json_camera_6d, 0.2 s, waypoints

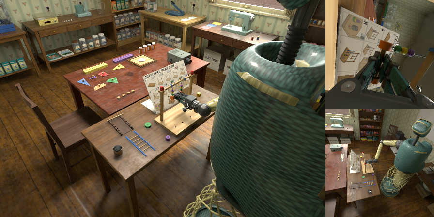R 105 -90 1421, -70 -43 57, -1 -79 -61, 10. Base. Camera 977, 0 -79 -62
{"arm": {"position": [0.105, -0.090, 1.421], "rotation": [-0.716, 0.428, -0.552, -0.005, -0.793, -0.609], "gripper": 0.010}, "base": [0.000, 0.000, 0.000]}

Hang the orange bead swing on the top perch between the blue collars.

{"arm": {"position": [0.106, -0.081, 1.427], "rotation": [-0.715, 0.434, -0.549, -0.001, -0.785, -0.620], "gripper": 0.000}, "base": [0.000, 0.000, 0.000]}
